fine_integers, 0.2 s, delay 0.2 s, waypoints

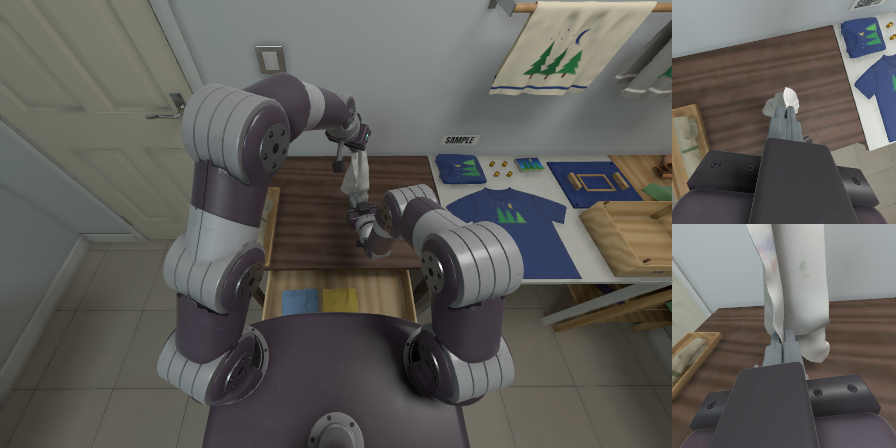R 567 -58 925, 94 26 -21, 26 -97 -1, 6. L 583 -51 1132, 51 -24 -83, -42 -91 0, 2. Base. Head 0 57. Camera 13 0 1628, 54 0 -84, 0 -100 0
56710,-5802,92496,-23021,-2988,-18562,587,58327,-5118,113237,28197,-6139,8674,181,0,0,0,16,10008

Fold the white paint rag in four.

56702,-5832,92505,-23015,-2991,-18573,25,58312,-5130,113247,28196,-6143,8679,0,20,1,1,182,10013
